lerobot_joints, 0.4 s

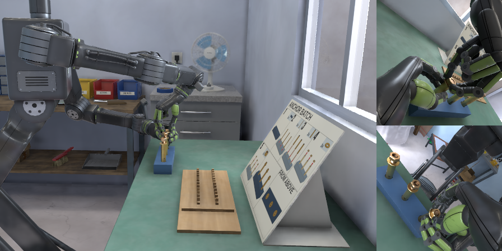R joints 78 -6 -90 44 -73 110 46, 438 19 114, -3 0 -100, -99 -14 3, 12, tips 14 34 124, 25 61 126, 5 61 125, -10 42 56, -22 41 51. L joints 10 28 -33 91 115 -31 -5, 439 21 79, -14 -98 -14, -99 14 0, 11, tips 15 -32 124, 23 -58 125, 6 -59 125, -10 -43 56, -22 -41 51. Torso joints 439. Base. Camera 186 -1312 441, 24 94 -23, 97 -24 2
{"right_j1.pos": 77.7, "right_j2.pos": -6.2, "right_j3.pos": -89.9, "right_j4.pos": 44.1, "right_j5.pos": -72.5, "right_j6.pos": 110.4, "right_j7.pos": 45.7, "right_grip.pos": 12, "right_thumb_x.pos": 13.7, "right_thumb_y.pos": 34.3, "right_thumb_z.pos": 124.1, "right_index_x.pos": 24.6, "right_index_y.pos": 61.0, "right_index_z.pos": 125.5, "right_middle_x.pos": 5.0, "right_middle_y.pos": 60.8, "right_middle_z.pos": 125.1, "right_ring_x.pos": -9.8, "right_ring_y.pos": 42.5, "right_ring_z.pos": 56.0, "right_little_x.pos": -21.6, "right_little_y.pos": 41.3, "right_little_z.pos": 51.2, "left_j1.pos": 9.6, "left_j2.pos": 28.3, "left_j3.pos": -32.9, "left_j4.pos": 91.1, "left_j5.pos": 115.5, "left_j6.pos": -31.4, "left_j7.pos": -4.9, "left_grip.pos": 12, "left_thumb_x.pos": 14.9, "left_thumb_y.pos": -32.1, "left_thumb_z.pos": 124.4, "left_index_x.pos": 23.5, "left_index_y.pos": -58.0, "left_index_z.pos": 125.4, "left_middle_x.pos": 6.4, "left_middle_y.pos": -59.1, "left_middle_z.pos": 125.4, "left_ring_x.pos": -10.1, "left_ring_y.pos": -42.6, "left_ring_z.pos": 55.9, "left_little_x.pos": -21.8, "left_little_y.pos": -41.3, "left_little_z.pos": 51.1, "t1.pos": 438.7, "forward.pos": 0.0, "left.pos": 0.0, "turn_left.pos": 0.0}

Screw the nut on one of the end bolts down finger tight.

{"right_j1.pos": 74.5, "right_j2.pos": 11.7, "right_j3.pos": -84.8, "right_j4.pos": 65.8, "right_j5.pos": -66.5, "right_j6.pos": 85.0, "right_j7.pos": 90.7, "right_grip.pos": 0, "right_thumb_x.pos": 18.5, "right_thumb_y.pos": 54.4, "right_thumb_z.pos": 117.1, "right_index_x.pos": 21.9, "right_index_y.pos": 48.2, "right_index_z.pos": 120.7, "right_middle_x.pos": 5.2, "right_middle_y.pos": 51.1, "right_middle_z.pos": 120.5, "right_ring_x.pos": -9.9, "right_ring_y.pos": 43.0, "right_ring_z.pos": 55.7, "right_little_x.pos": -20.9, "right_little_y.pos": 40.4, "right_little_z.pos": 52.0, "left_j1.pos": 9.4, "left_j2.pos": 28.3, "left_j3.pos": -32.7, "left_j4.pos": 90.9, "left_j5.pos": 115.5, "left_j6.pos": -31.5, "left_j7.pos": -5.3, "left_grip.pos": 0, "left_thumb_x.pos": 14.6, "left_thumb_y.pos": -50.1, "left_thumb_z.pos": 118.4, "left_index_x.pos": 22.4, "left_index_y.pos": -48.3, "left_index_z.pos": 121.7, "left_middle_x.pos": 5.5, "left_middle_y.pos": -50.7, "left_middle_z.pos": 121.4, "left_ring_x.pos": -10.5, "left_ring_y.pos": -42.1, "left_ring_z.pos": 55.7, "left_little_x.pos": -21.4, "left_little_y.pos": -41.3, "left_little_z.pos": 50.9, "t1.pos": 438.9, "forward.pos": 0.1, "left.pos": 0.0, "turn_left.pos": 0.0}
